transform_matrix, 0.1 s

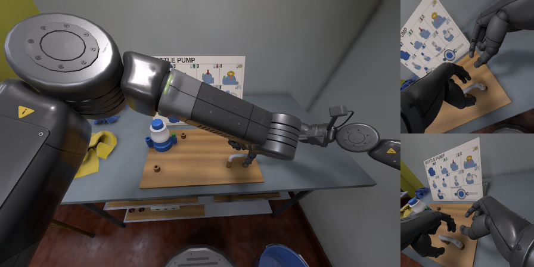R 467 -227 115, 0 82 -57, 100 1 0, 13, tips 15 27 124, 15 67 126, 7 44 74, -10 40 66, -21 39 60. L 421 -166 84, 0 0 -100, -100 -1 0, 43, tips 15 -15 125, 24 -74 125, 6 -73 125, -10 -40 66, -21 -39 60. Base. Head -3 37. Camera 151 -7 462, 70 -4 -72, -5 -100 0
right matrix: -0.003 1.000 -0.005 0.467 0.572 0.005 0.821 -0.227 0.821 -0.001 -0.572 0.115; gripper: 0.013; thumb: 0.015 0.027 0.124; index: 0.015 0.067 0.126; middle: 0.007 0.044 0.074; ring: -0.010 0.040 0.066; little: -0.021 0.039 0.060
left matrix: 0.010 -1.000 0.002 0.421 -1.000 -0.010 -0.004 -0.166 0.005 -0.002 -1.000 0.084; gripper: 0.043; thumb: 0.015 -0.015 0.125; index: 0.024 -0.074 0.125; middle: 0.006 -0.073 0.125; ring: -0.010 -0.040 0.066; little: -0.021 -0.039 0.060
base: 0.000 0.000 0.000
head: -0.047 0.652

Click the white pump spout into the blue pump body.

right matrix: -0.003 1.000 -0.005 0.467 0.572 0.005 0.820 -0.226 0.820 0.000 -0.572 0.115; gripper: 0.012; index: 0.015 0.067 0.125; little: -0.021 0.040 0.059
left matrix: 0.010 -1.000 0.002 0.420 -1.000 -0.010 -0.005 -0.165 0.005 -0.002 -1.000 0.083; gripper: 0.034; thumb: 0.015 -0.020 0.125; index: 0.024 -0.069 0.125; middle: 0.006 -0.068 0.125
head: -0.049 0.651
